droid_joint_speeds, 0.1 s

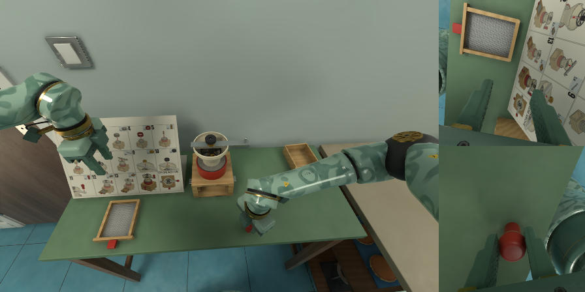R joints 76 31 -116 112 -141 76 131, 323 -121 838, -2 1 -100, -87 -49 1, 29. L joints 96 58 -98 106 -122 100 -73, 450 296 1041, 0 0 -100, 100 -1 0, 44. Torso joints 402. Base. Camera 125 -5 1439, 68 -5 -73, -7 -100 0

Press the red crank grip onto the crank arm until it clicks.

[0.27, 0.10, 0.10, 0.29, 0.16, 0.23, -0.06, 0.82, 0.00, 0.00, 0.00, 0.00, 0.00, 0.00, 0.00, 0.60, 0.000, 0.000, 0.000, 0.00]
